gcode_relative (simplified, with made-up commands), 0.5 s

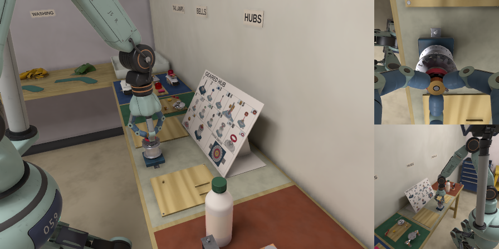R 282 216 90, 1 0 -100, 98 -19 1, 19, tips 0 -17 133, 14 9 133, -16 9 133. Base. Camera 426 -438 490, -3 87 -48, 100 0 -6

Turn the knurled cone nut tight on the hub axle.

G91 G1 X0.2 Y0.1 Z0.2 A0.1 B0.4 C-13.4 S0.4
M100 (thumb) 0.0 13.1 -11.7
M100 (index) -17.8 -10.8 -18.8
M100 (middle) 23.3 -12.2 -18.8
